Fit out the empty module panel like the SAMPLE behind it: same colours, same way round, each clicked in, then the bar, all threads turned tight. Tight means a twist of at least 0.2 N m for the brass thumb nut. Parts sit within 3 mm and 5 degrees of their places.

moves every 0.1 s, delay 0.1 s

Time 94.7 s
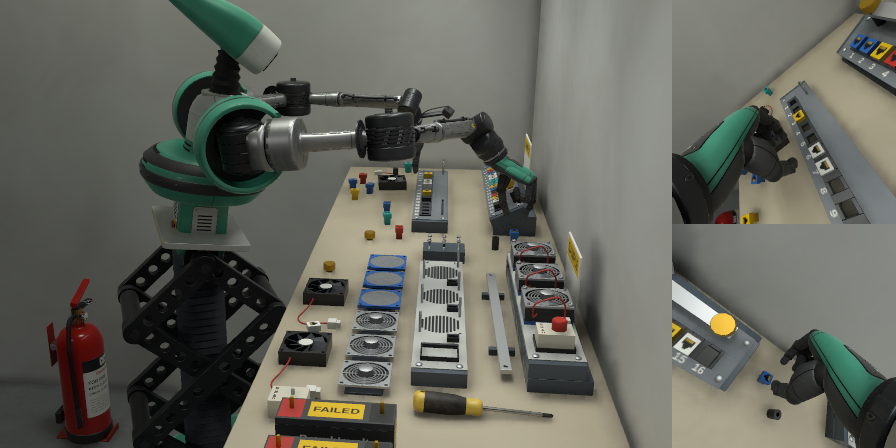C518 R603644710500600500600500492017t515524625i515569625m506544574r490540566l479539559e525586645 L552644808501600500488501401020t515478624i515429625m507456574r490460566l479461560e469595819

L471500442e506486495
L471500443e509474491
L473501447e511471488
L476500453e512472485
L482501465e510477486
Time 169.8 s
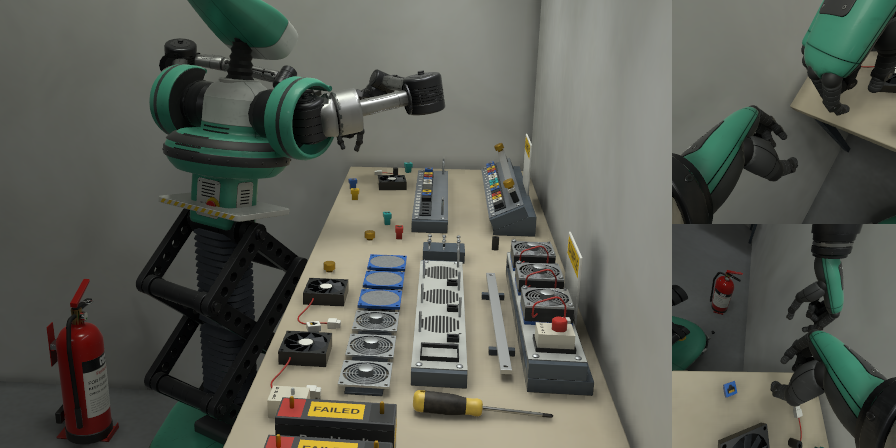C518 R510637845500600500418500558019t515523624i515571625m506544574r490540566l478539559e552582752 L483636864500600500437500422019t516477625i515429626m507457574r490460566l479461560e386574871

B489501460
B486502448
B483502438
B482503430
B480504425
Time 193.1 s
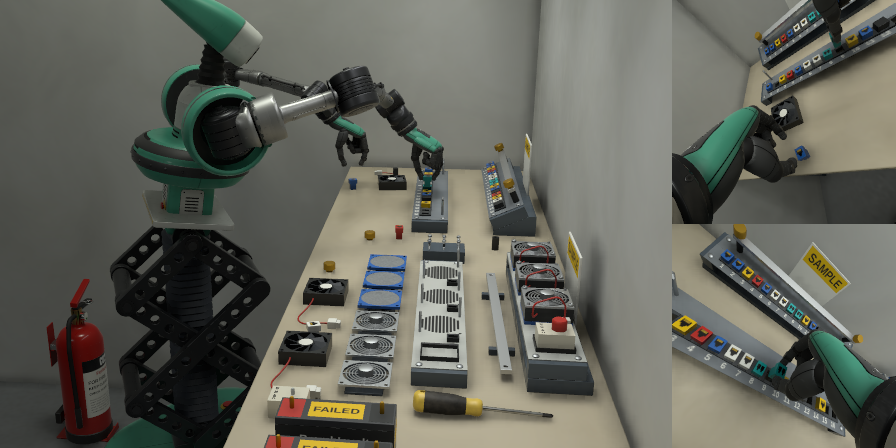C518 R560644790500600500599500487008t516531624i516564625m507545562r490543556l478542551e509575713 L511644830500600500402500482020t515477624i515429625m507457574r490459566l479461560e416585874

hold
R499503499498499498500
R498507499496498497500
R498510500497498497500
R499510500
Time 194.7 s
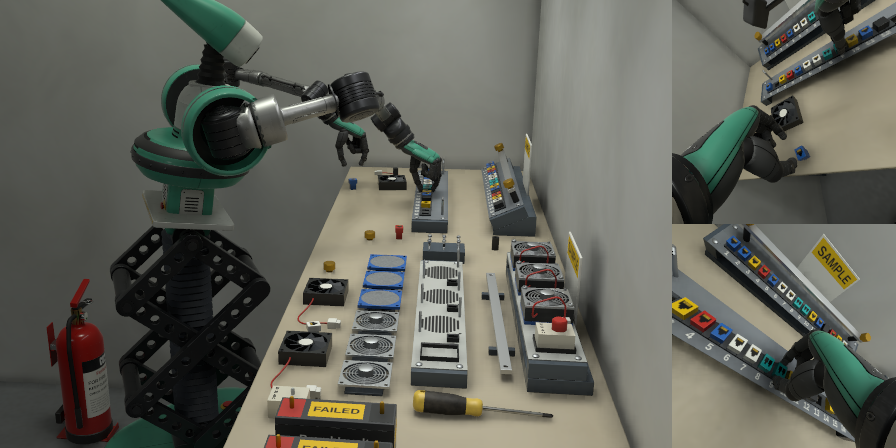C518 R560652789504600497599496489007t515532624i515563625m507545563r490543556l478542551e509578715 L511644830500600500402500482020t515477624i515429625m507457574r490459566l479461560e416584874

R500521500e503517501
R500522500e503516501
hold
hold
hold
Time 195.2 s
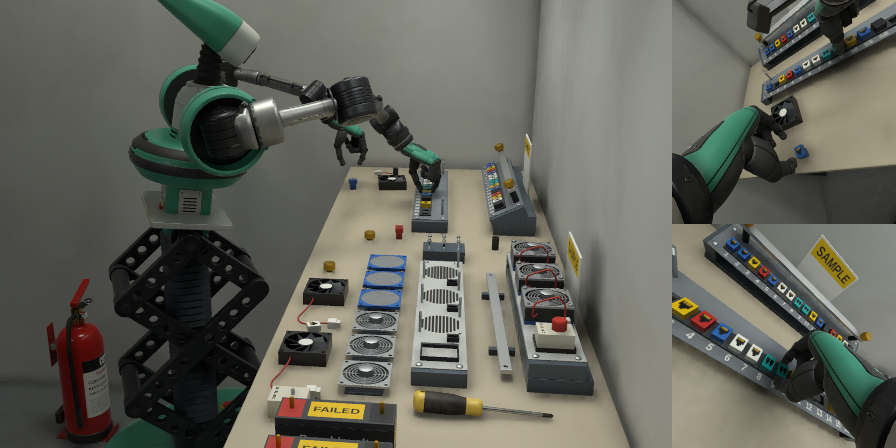C518 R560653789506600498599494489007t515532623i515563625m507545563r490543556l478542551e510581715 L510644830500600500402500482020t515477624i515429625m507457574r490459566l479461560e416585874

hold
R500522499t505538482i507463481
R500523499t506540480i508461479
R500524499t506540479
R500525500i508461478
hold
R500525499
hold
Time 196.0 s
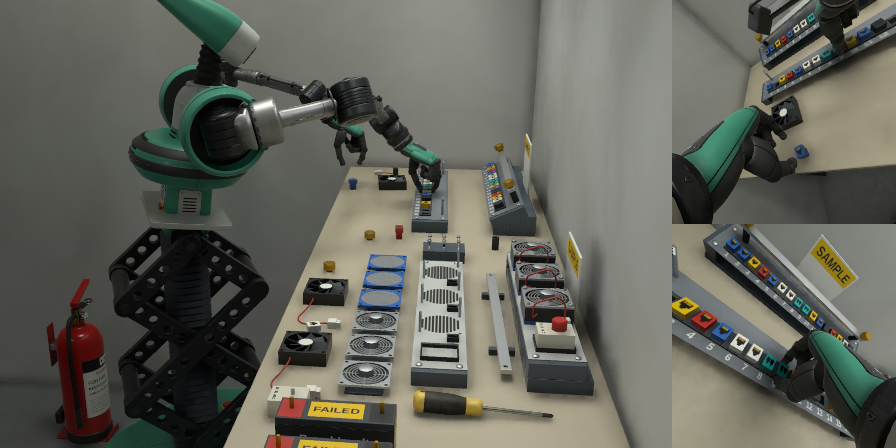C518 R559653790506600498599494489006t515534623i515565624m507545563r490543556l478542551e510581715 L510643830500600500402500482020t515477624i515429625m507457574r490459566l479461560e416585874

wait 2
R501513499t503521492i504478492
R501503499t500499500i500499500
R501501500i500501500
Rt500499500i500502500
R499501499t500500499i500502500
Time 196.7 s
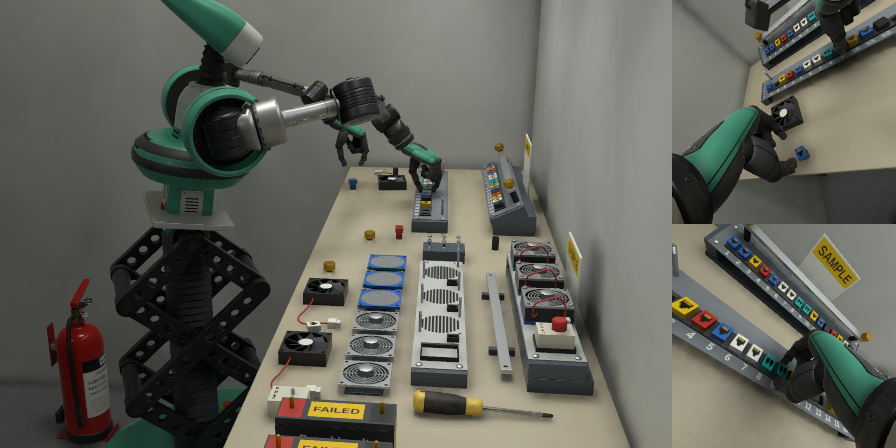C518 R560653790504600497599496489010t514531623i515565624m507545563r490543556l478542551e510580714 L511644831500600500402500482020t515477624i515429625m507457574r490459566l479461560e416585874

Rt500499500i500503500
R500500499t500492501i500506501m500499504r500499502l500499503
R500498500m500500506r500498506
R500491500m500500506r500499505l501498506
R500486500i500499500m499500506
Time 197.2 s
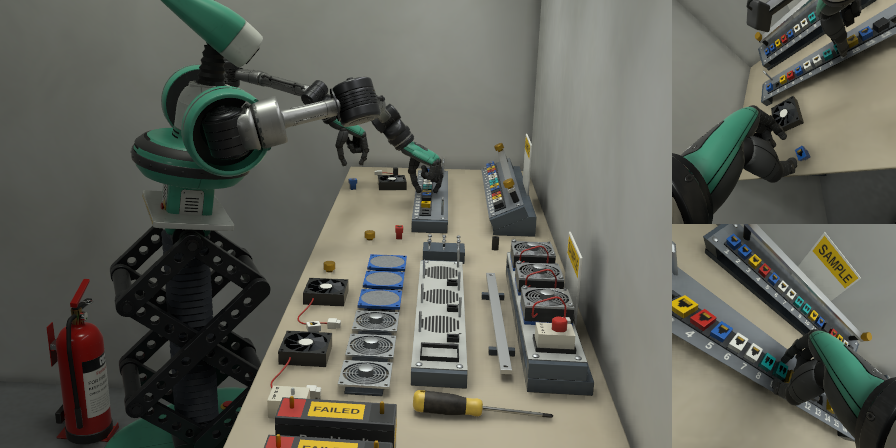C518 R560652789504600497599496489020t514524624i515573625m507545568r490541560l478541554e510580714 L511644831500600500402500482020t515477624i515429625m507457574r490459566l479461560e416585874

R500484500m499499505r500500502l500500503
R499486500r500500502l500500502e498491500
R500492500r500500502
R500497500m500500501r500500502
Rt501499501l501500501
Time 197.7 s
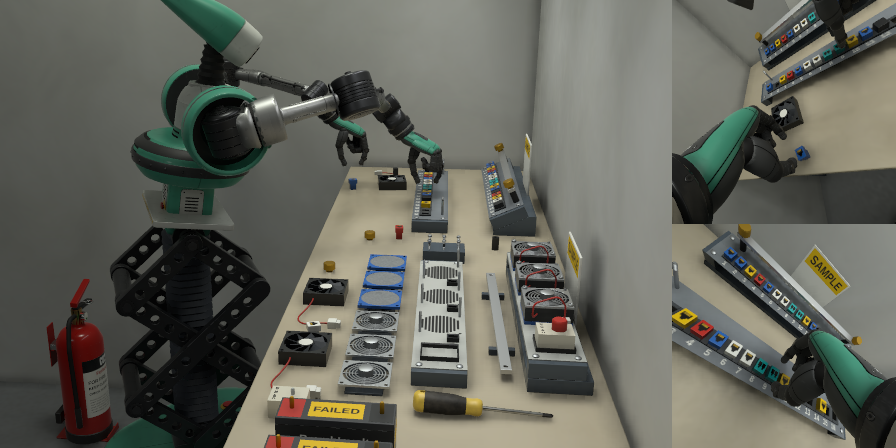C518 R560646789504600497599496489020t514523624i515572625m506544573r490541563l478539558e509577713 L511644830500600500402500482020t515477624i515429625m507457574r490459566l479461560e416584874

Rr500500501
R501500500r500499501l501500501
R507500499500500501500
R513501499501500502500r500499501
R517501498502500502500
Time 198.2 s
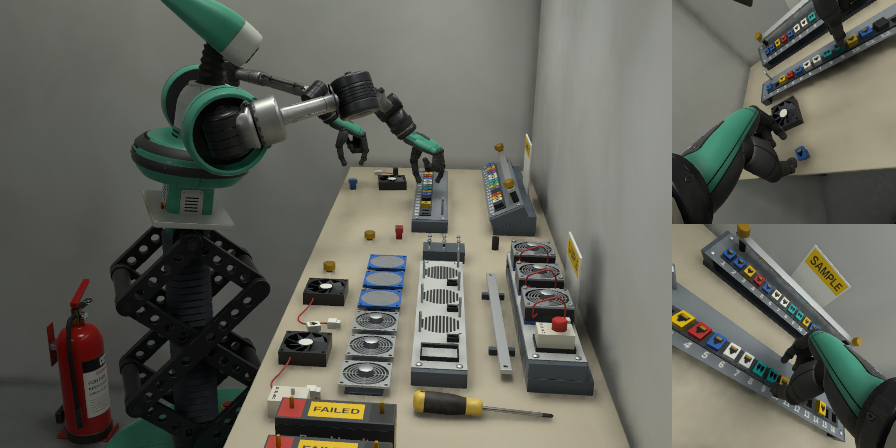C518 R562646789502600497599498489021t515522625i515572625m506544574r490540565l479539559e509578713 L511644831500600500402500482020t515477624i515429625m507457574r490459566l479461560e416584874

R516501498503500502500
R510500499
hold
hold
hold
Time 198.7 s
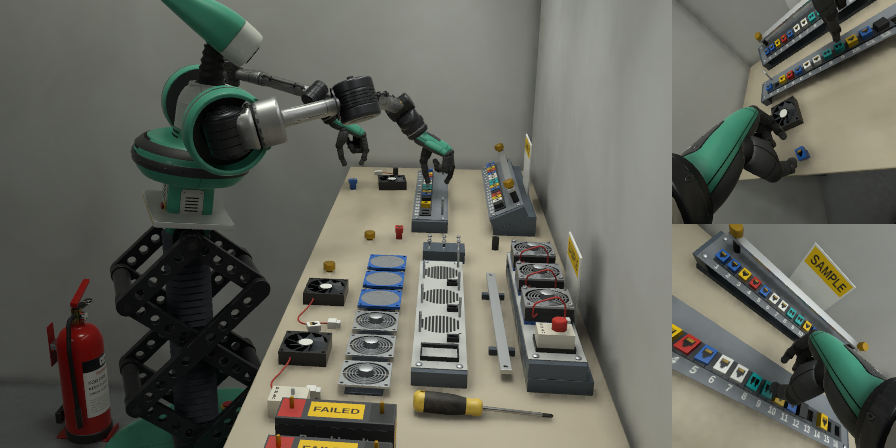C518 R567646789500600500599500489021t515522625i515572625m506544574r490540566l479539559e510580713 L511644830500600500402500482020t515477624i515429625m507457574r490459566l479461560e416584874

hold
R500503499
R500505499
R500507500500499501500
R500507500
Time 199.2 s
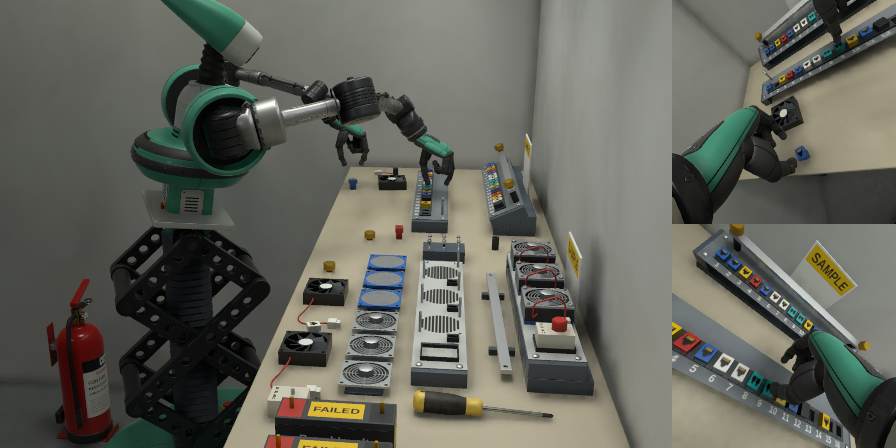C518 R567648789500600500599500489021t515522625i515572625m506544574r490540566l479539559e510580713 L511644831500600500402500482020t515477624i515429625m507457574r490459566l479461560e416584874

R500509500500500500500
R500510500
R500516500
R500521499t500501500
R500521499
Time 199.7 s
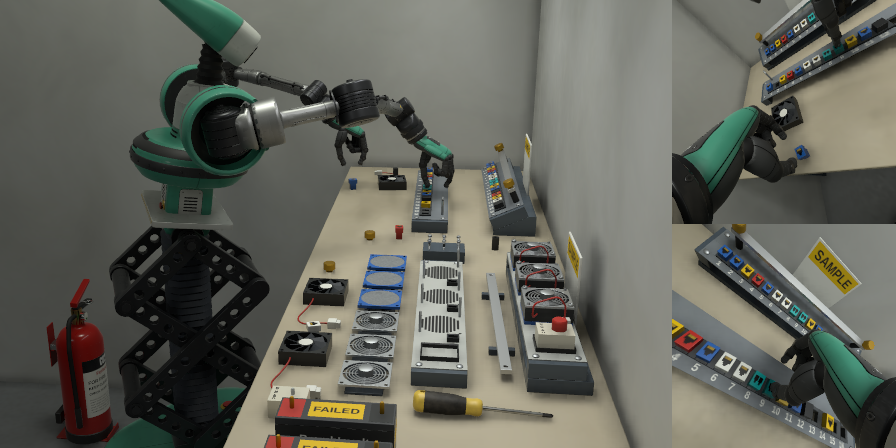C518 R566649789500600501599500489021t514522624i515572625m506544574r490540566l479539559e510582713 L510643830500600500402500482020t515477624i515429625m507457574r490459566l479461560e416584874

R501521499
hold
Rt501499501
hold
hold
R501506498t501500501i500498500e499496500
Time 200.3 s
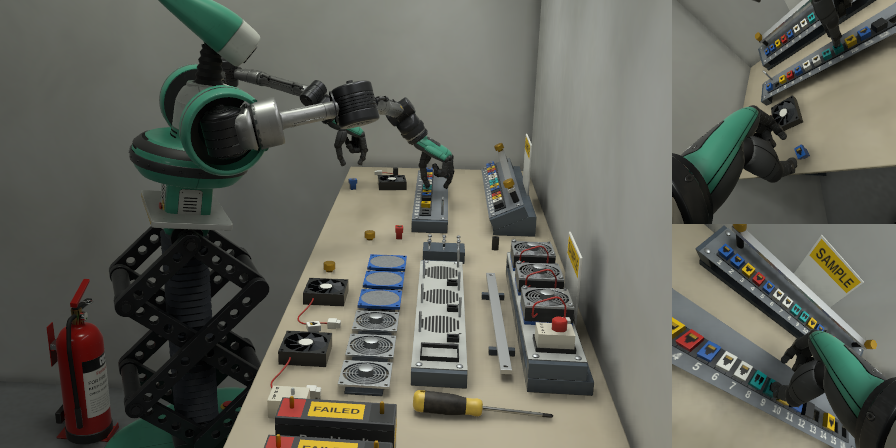C518 R566649789499600502599502490020t514522624i515572625m506544574r490540566l479539559e510582713 L510644830500600500402500482020t515477624i515429625m507457574r490459566l479461560e416584874

R500494496498498498500t502508499i501491498m500500499r500500499l500500499e499488495
R497486489499492498500t501516496i502482495m500500497r500500497l500500497
R491482478500485498500t499498500i499502500m500500501r500500501l500500501
R484486462500476499500l500500501
R479493450500468499500m500500502r500500502
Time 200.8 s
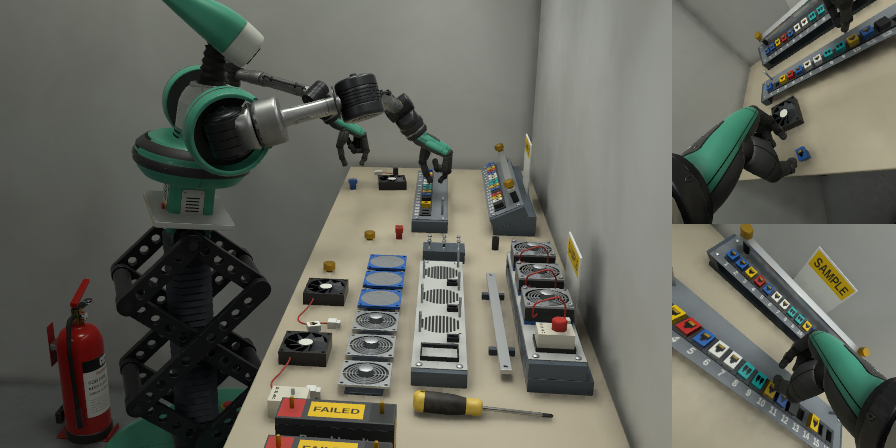C518 R563644780500600500599500510014t515526624i515567624m506544574r490540566l479539559e511576697 L511644831500600500402500482020t515477624i515429625m507457574r490459566l479461560e416585874

R476498443500463500500t500496501e489497414
R475500441500460500500e479504415 Le501498500
R475500442500459500500e472510421 Le501499501
R475502442500460500500
R477500443500462500500
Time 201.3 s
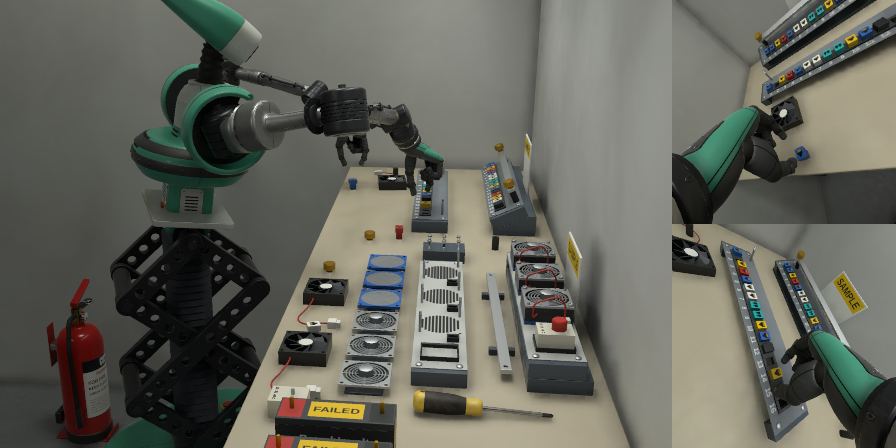C518 R550644750501600500569500572020t515522624i515571625m506544574r490540566l479539559e499579656 L511644830500600500402500482020t515477624i515429625m507457574r490459566l479461560e416584874

R478500444500463500500
R478501447499463501500
R479501449499465501500
R484500459500471501500
R489500471500480501500
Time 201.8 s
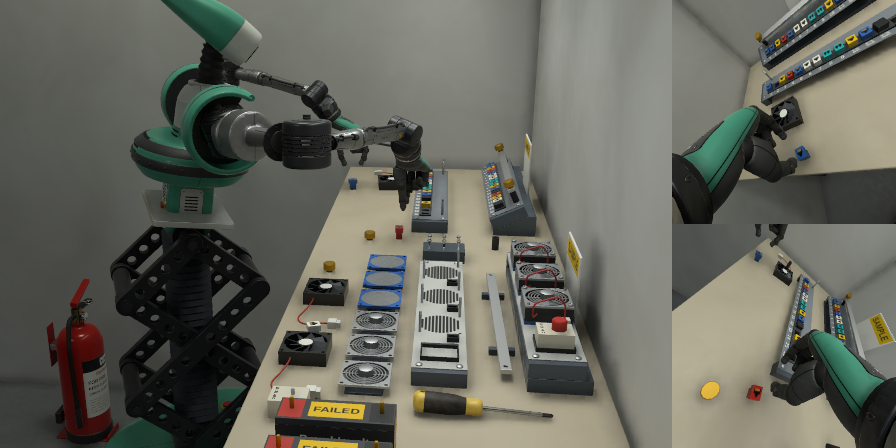C518 R538644724501600500515500599020t515522625i515571625m506544574r490540566l479539559e482589637 L511644830500600500402500482020t515477624i515429625m507457574r490459566l479461560e416584874

R494500484500489501500
hold
hold
hold
R500505500 L500505500
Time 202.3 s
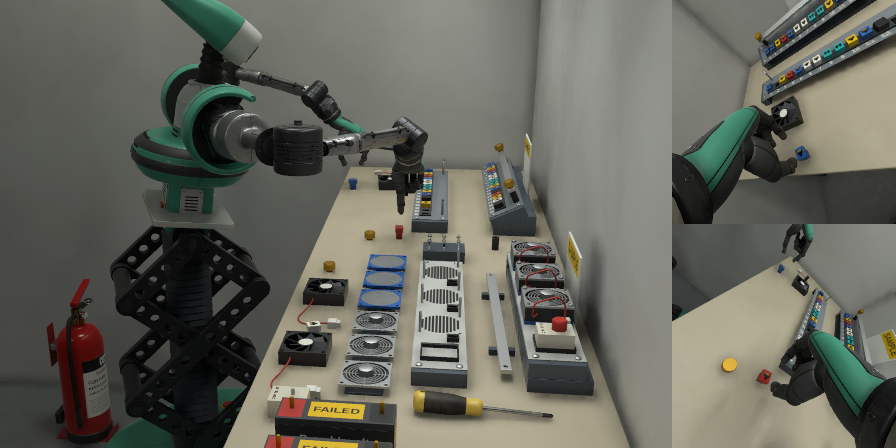C518 R536644720500600500505500600020t515522625i515571625m506544574r490540566l479539559e480590636 L511644831500600500402500482020t515477624i515429625m507457574r490459566l479461560e416584874

R499511500499499500500 L500510500500501500500
R499517500 L500516501
R499520501 L500520502
R500521500 L500521501
R500519500 L500518500
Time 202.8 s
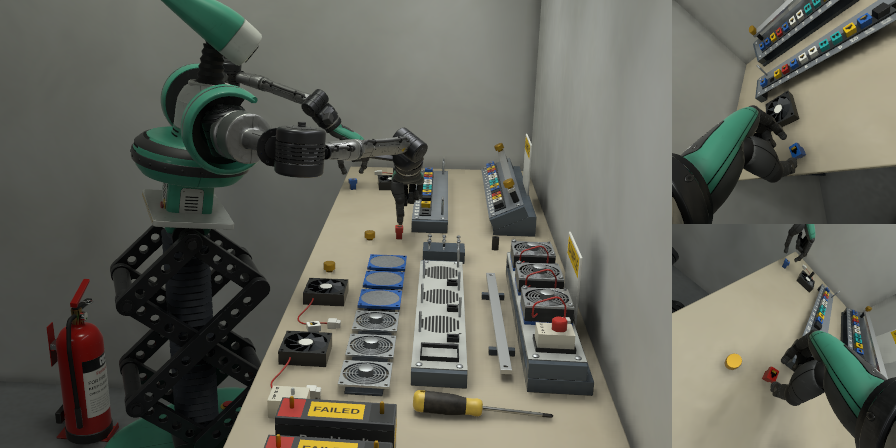C518 R536651721500600499504501600020t515522625i515571625m506544574r490540566l479539559e481591636 L511651831500600500402500482020t515477624i515429625m507457574r490459566l479461560e417586874

R500513500 L500513500
R500508500 L500508500
L500504500
hold
hold
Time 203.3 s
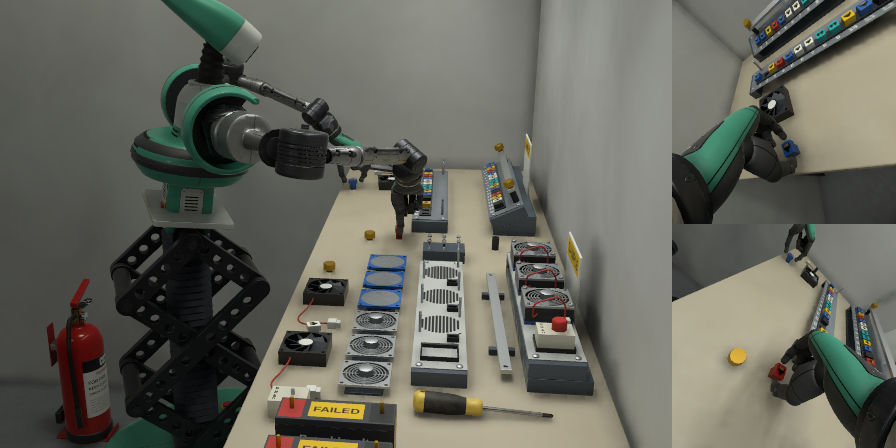C518 R536657720500600500505500600020t515522625i515571625m506544574r490540566l479539559e482592636 L511657831500600500402500482020t515477624i515429625m507457574r490459566l479461560e418588874

hold
Rt500507500i500496500 Lt500496500i500504500
hold
Rt500506500 Li500505500
Rt500505500i500496500 Lt500497500i500505500
Rt500504500i500496500 Li500505500
Rt500504500i500496500 Lt500497500i500505500
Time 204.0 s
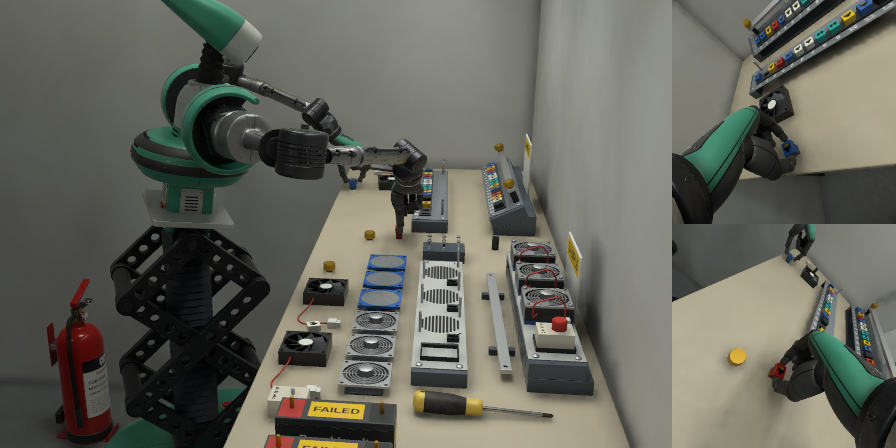C518 R536657720500600500505500600010t515530625i515567625m506543574r490540566l479539559e482592636 L511656831500600500402500482012t515473624i515435625m507457574r490459566l479461560e418588874

Rt500504499 Lt500497500i501505500
Rt501511496i502490497m500500498r500501498l500500498 Lt500499500i500503499
Rt502518493i503483494m500500497r500500497 Lt501491498i502510497m500500498r500500498l500500498
Rt502519493i503481493m500500497r500500497l501500497 Lt502483495i503516494m500500497r500500497
R499498500m500500497r500500497 L500497500t502480494i503518494m500500497l501500497
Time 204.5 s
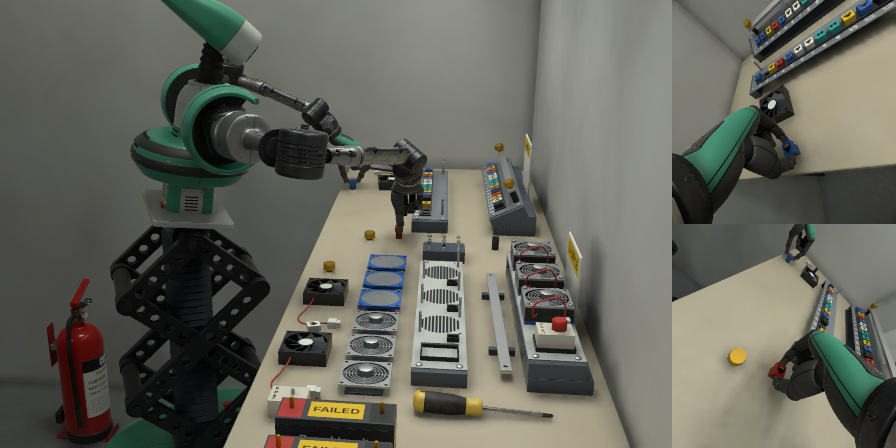C518 R536657720500600500505500600007t515532624i516565625m506544572r490541564l478539558e482592636 L511656831500600500402500482010t515472624i515438625m507457574r490459566l479461559e418588874

R499494500m500500497r500500497l501501498 L500493499t502480494i503518494m500500497r500500497l501499497
R500485501500501500500m500500497r500500497l501501498 L500485499i503518493m500500497r500500497
R501476503500503500500m500500497r500500497l500500498 L501476500m500500497r500500497l500500498
R503469507500508500500m500500497l500500498 L508470501500502500500i502519493m500500497r500500497l500500498
R506467513500514501500m500500497r500501497l500500498 L518470502500504500500e510487498
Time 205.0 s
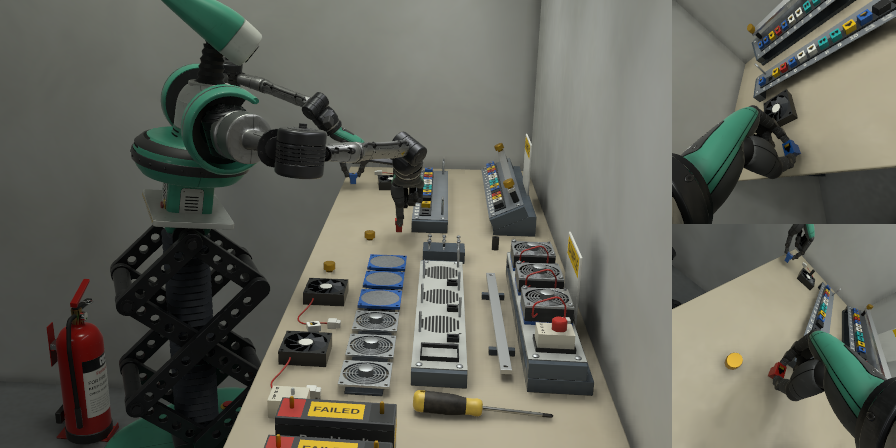C518 R536649721500600500508500600007t515532624i516564625m506544567r490540560l479540554e481590636 L512649831500600500402500483008t515471624i517439625m507457569r490459561l479461555e417586874

R509470520500522501500e504495503 L532477504499505500500i502518493m500500497r500499497l500499498e522485494
R513478527500530500500m500501498r500501498l500501498 L547486506500507500500e534487491
R515488532500536500500 L557494507500509500500m500500497r500499498l500499498e543491487
R516495536501540500500e522474523 L562498507500510500500e548496484
R516499537501541500500m500501499r500501499l500501499e527469532 L563500507500510499500m500499498r499499498l500499499e548501480
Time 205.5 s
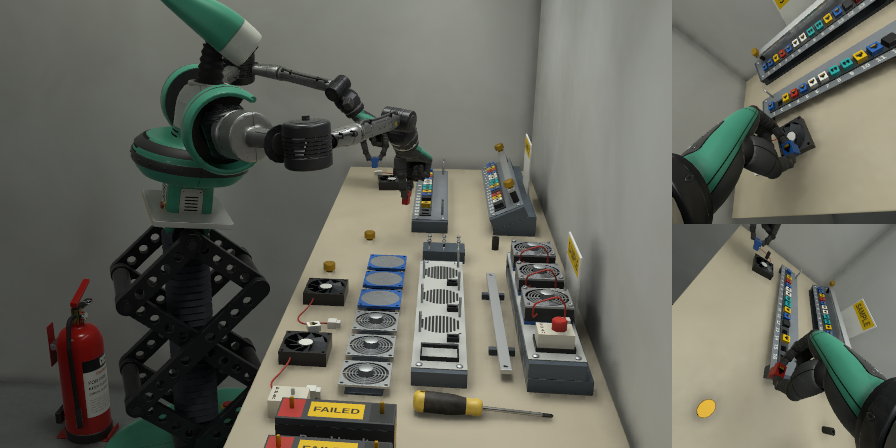C518 R543638734499600499555501584007t515532624i516564625m506545564r490541557l478541551e489584643 L533641833499600500400499495008t515471624i516439625m507456565r490459558l479459552e435580868

R517499536500541500500e530472541 L562500507500510499500e548506476
R516501536500542500500e532479550 L557502507500509499500e544511474
R517502536500542500500e531482558 L548505506500508499500e539514474
R516505534500539499500e527487560 L535507505500505499500
R514510531500535499500e522493561 L520508503500503499500
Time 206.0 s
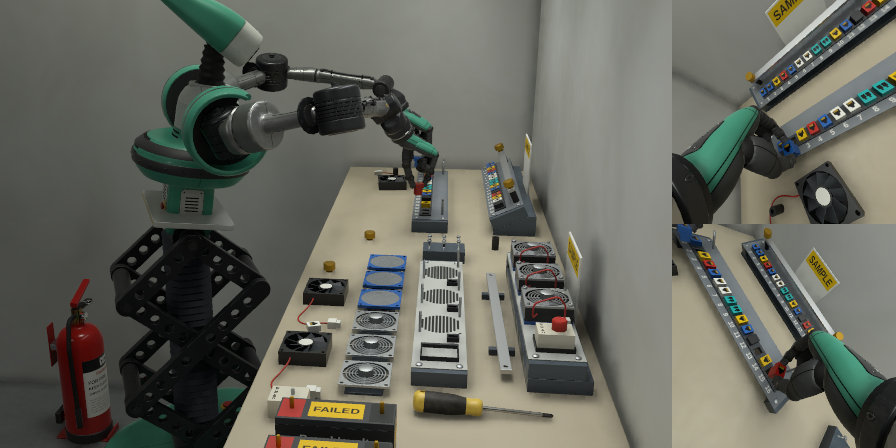C518 R551638751499600500595501532008t515532624i516564625m506545563r490542556l478542551e502574662 L560641835499600500401499511009t515471624i516439625m507455563r490458556l478459551e454584857

R510512525500528500500 L508506502
R506513516500520500500 L502503501
R504509508500511500500
R502504503 L500500499
hold
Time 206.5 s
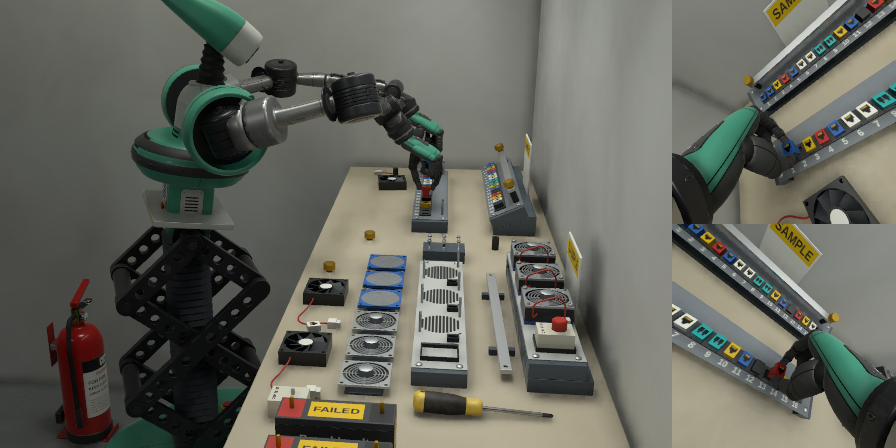C518 R556644762499600500599501487008t515532624i516564625m506545563r490542556l478542551e509574684 L566644836500600500401500513009t515471624i516439625m507455563r490458556l478458551e459587853

R499500499500500499500
hold
R500500500
R500501500499500500500 L500501500
R499503500498501499500 L500503500500499499500
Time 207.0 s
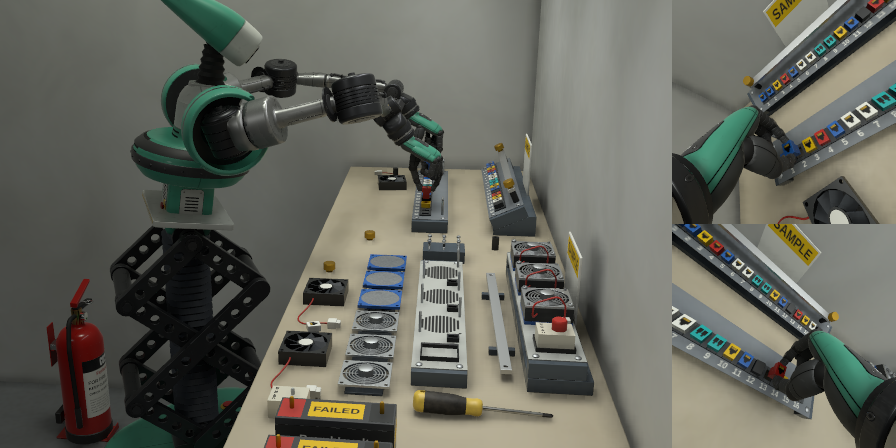C518 R556644762500600500599500487008t515532624i516564625m506545563r490542556l478542551e509574685 L566644836500600500401500513009t515471624i516439625m507455563r490458556l478458551e459587853

R499506500498501498500 L501506500500498498500t503480494r500499499
R499507500498501498500 L501507501500498499500
R499508500 L500508500
R500508500499500499500 L500507500
R500507500 L500507500
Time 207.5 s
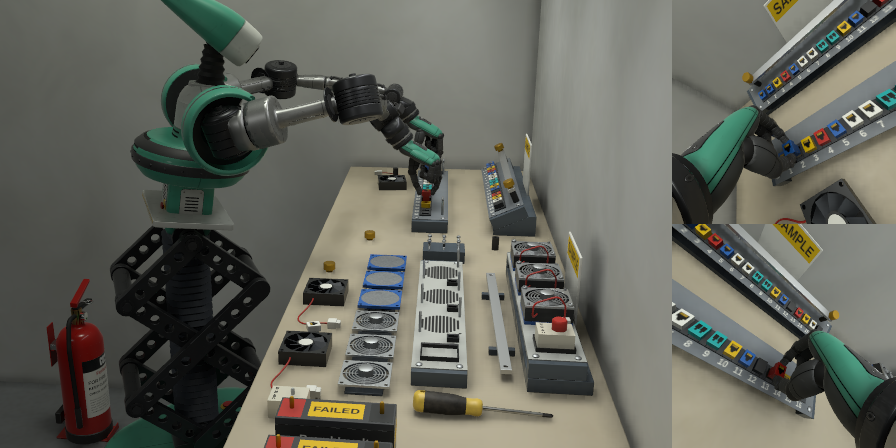C518 R556648762502600497599497486008t515532624i516564625m506545563r490542556l478542551e510575687 L567647836501600500401501511009t516471624i516439625m507455563r490457556l478458551e459588853

R500506500 L500505500
R500504500 L500504499
R500503499
L500502500
hold
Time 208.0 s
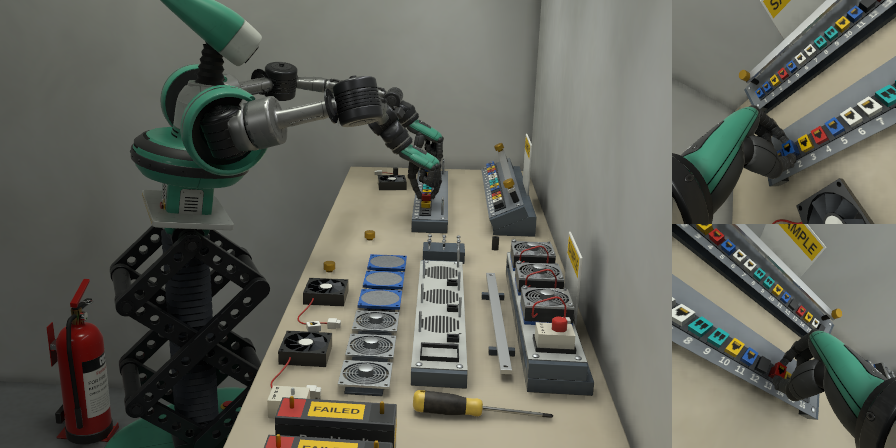C518 R556649762503600497599496486008t515532624i516564625m506545563r490542556l478542551e510576687 L567649836502600500401502511009t516471624i516439625m507455563r490457556l478458551e459589853

hold
R500504500t504528489i505473489r499501500 L500504500t504471488i505526488r500500501
R499508500t505534484i506467484 L499507500t505464484i507532484
R499512500t505535483 L499512500t505463483i507533483
R500517500i507467484e501503502 L500517500i507534483r500500499
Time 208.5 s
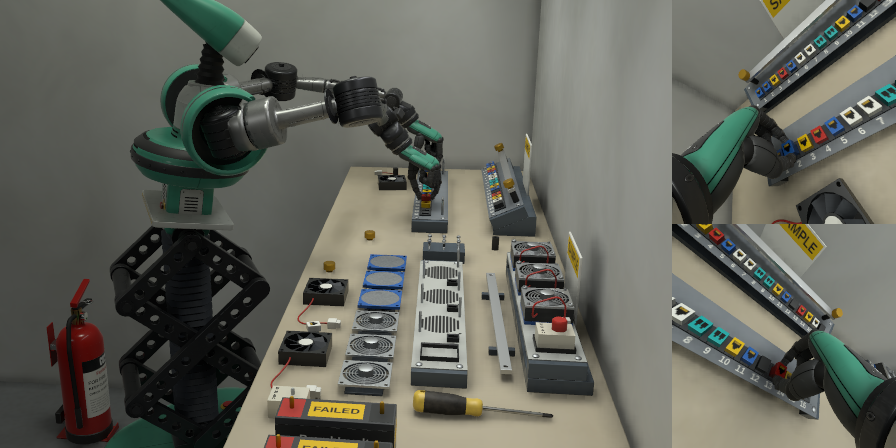C518 R556650762504600497599496486007t516533624i515564625m506545563r490543556l478542551e511577687 L566649836502600500401502511008t516470624i515439625m507455563r490457557l478458551e459590853

R500520500t504534484i507466484 L500522500
R500525500 L500525500
R501524500 L501526501t504465484i507535482
R501522499 L501522501500500502500
R501522499499500503500
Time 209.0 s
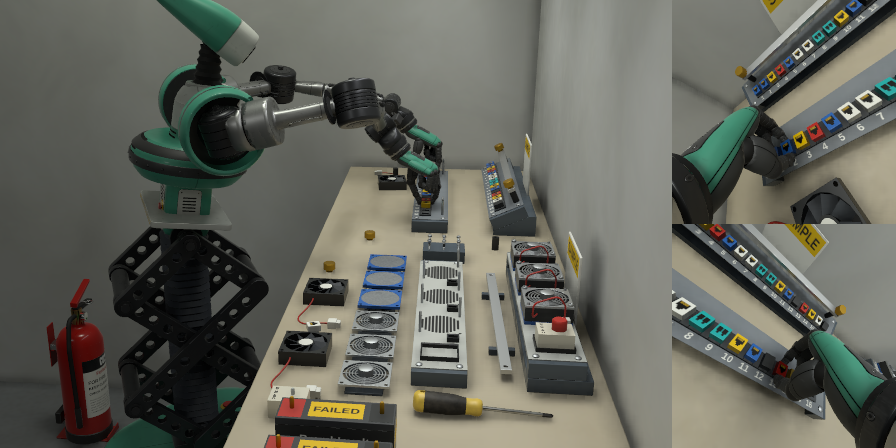C518 R556653762506600498599494486006t515534623i515565625m506545563r490543556l478542551e511578688 L566653836504600500401504511007t514469623i515438625m507455563r490457556l478458551e460592853

hold
hold
R501511499t502518494i503481494 L501510500t502482494i503519493e499497500
R501501499t501500500i500499500 L501500500t500501500i500501500
R501494499t500499500i500501500 L501495500i500499500
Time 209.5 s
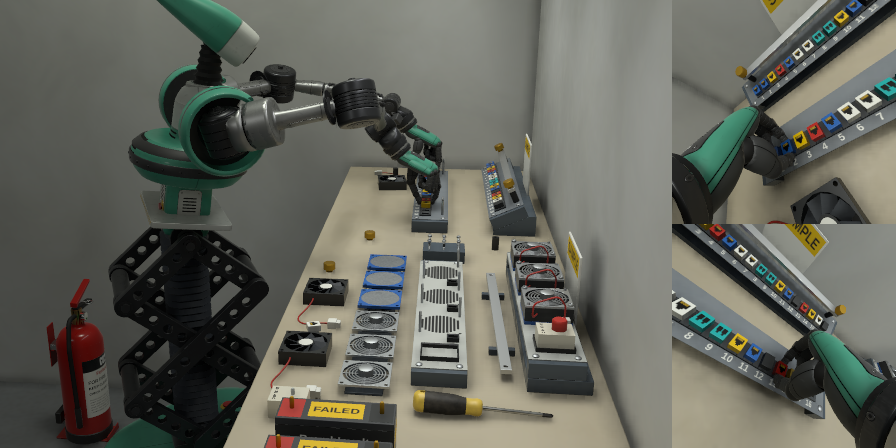C518 R556653762504600497599496486007t515533624i515566625m506545563r490543556l478542551e511577688 L566652836502600500401502511008t514470624i515438625m507455563r490457556l478458551e459590853

R501488498t500499500 L500490500500499501500t500501500
R501480491501499500500t499500499i500502500 L498483497500496501500t500500499i500498500
R502474481502498500500t500500499i500503500e493487477 L497478492500491503500t500501500i500497500e500492498
R504475466502497500500t500494500m500499503r500499502l500499502e488489462 L495479483499483506500t500504500i500495500m500500502r500500503l500501501e506478490
R508477454502496500500i500501500m500498507r501497504l500499503e484494450 L494482477497475509500m500501507r500501504l501502505e510473484
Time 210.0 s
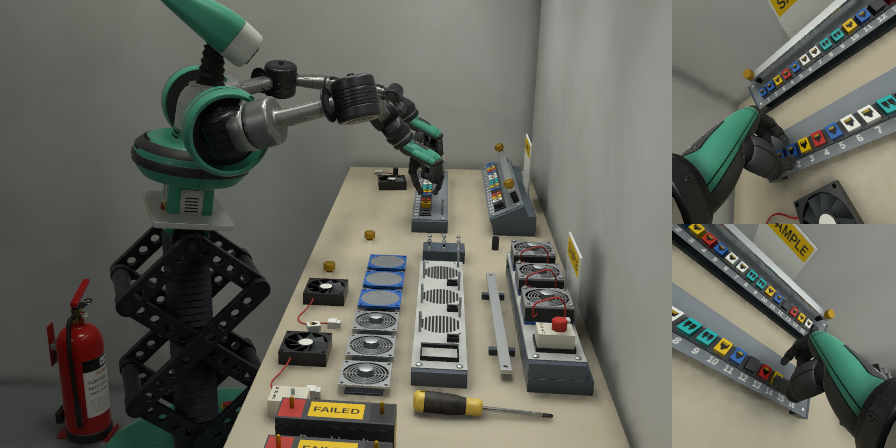C518 R557643755503600499599497488012t515530623i515569625m506545563r490543557l478542551e508573678 L565645833497600499400497497014t514473624i515434625m507455564r490457556l478459551e460585852

R510478444503495501500t500495501m500498507r500498506l501498506e478500442 L493482472495468511500i500497500m500502508r500502507l500501504e512475479
R509480440503495501500t500497501m500498505r500499503l500499504e472507440 L490487468493464512500t501501501m499501507l500501503e514484476
R509481439504495501500m500499503r500500502l500500503e468512442 L489487468491462511500m499500502r500499503l500500502e516484475
R510483439503495501500t500499500m500500502r500500502l500500502e465516447 L488488469489462510500m500500502r500500502
R510488438503495501500m500500502e464520454 L488488469488462509500m500500502r500500502l501500502
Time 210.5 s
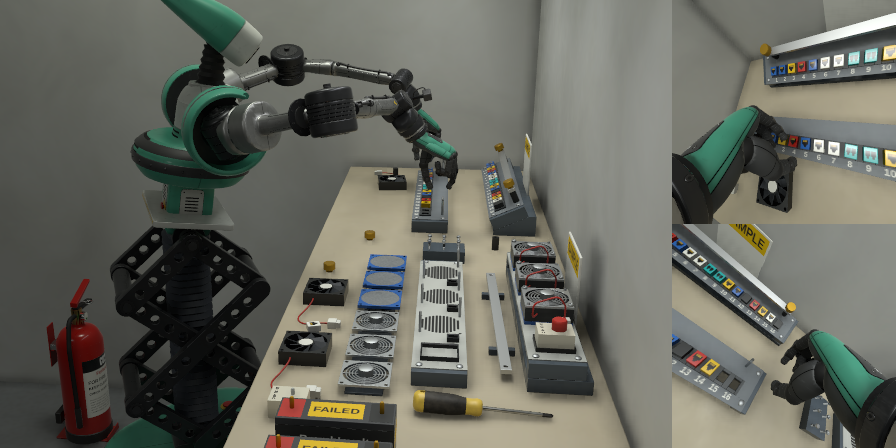C518 R562632724502600505600498497017t515524624i515569625m506542571r490540562l478540557e492577648 L559637817485597479423475441017t515476625i515430625m506457572r490458563l478460557e466575841

R511492437503495500500r500500502e463522460 L488487470487462507500r500501503
R511497436503494501500m500501502r500500502l501500501 L488489471488465505500m500499502r500500502l500500502
R511499437503494501500r500500502 L489490474489470504500m500499501r500501501
R510500440503495501500r500500502 L491493481491478502500l500500501
R509500447503496500500m500501501l500499501 L494495489494485501500
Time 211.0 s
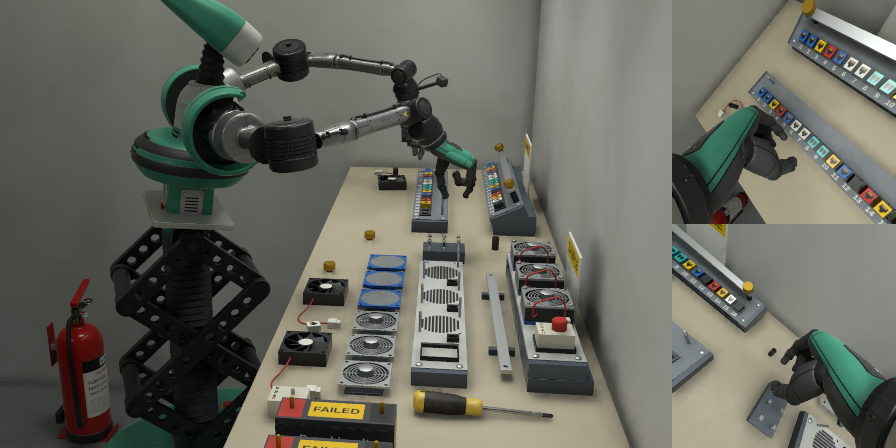C518 R566630691499599512600500507017t515524624i515569625m507543574r490540565l479540559e474589632 L554631802497589454469456416017t515476625i515430625m506457574r490460566l478460559e468572836

R507500461502497500500 L497498495
R504500474501498500500 L499500498499498501500
R502500487 L500501500
L500500501499500500500
hold
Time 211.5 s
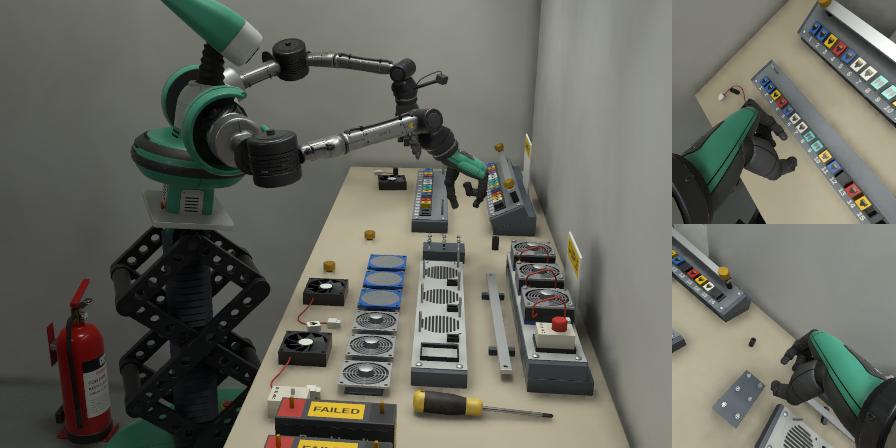C518 R568630679499599514599500510017t515524624i515569625m507544574r490540566l478539559e470592629 L553630801499588452475453415017t515476625i515430625m506457574r490460566l478460559e468572836

hold
L500500500
hold
B500499500
B500495498
B499488496
B499482495
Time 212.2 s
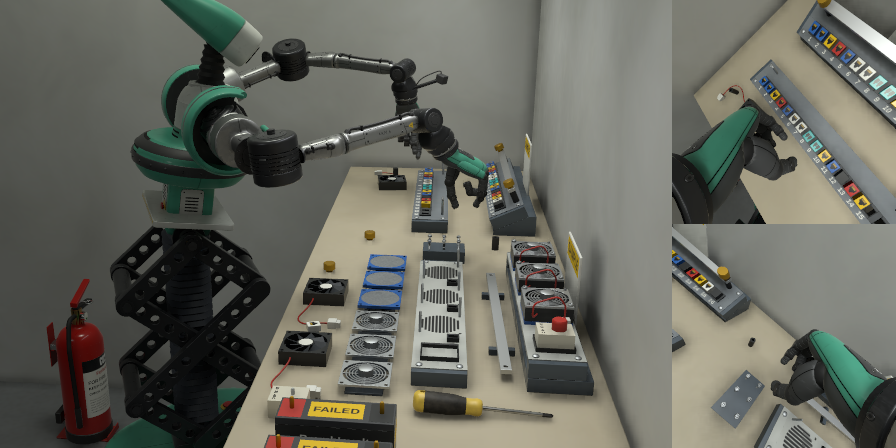C518 R568630678499599513600500510017t515524624i515569625m507544574r490540566l478539559e470592627 L554630800499587451474453416017t515476625i515430625m506457574r490460566l478460559e469572834

B498476493
B498470491
B497464490
B497460489
B497456487
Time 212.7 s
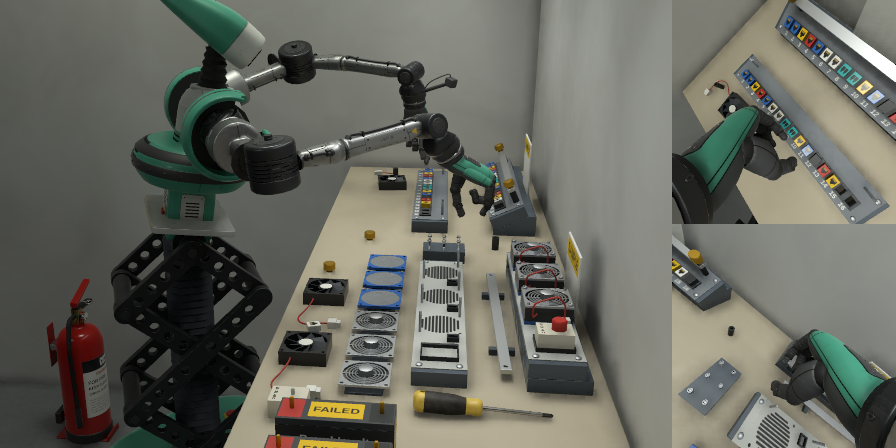C518 R570630658499599514600500507017t515524624i515569625m507544574r490540566l478539559e469592609 L559630780498587451472453416017t515476625i515430625m506457574r490460566l478460559e475572816

B496452485
B496448484
B495446484
B496444483
B495442483
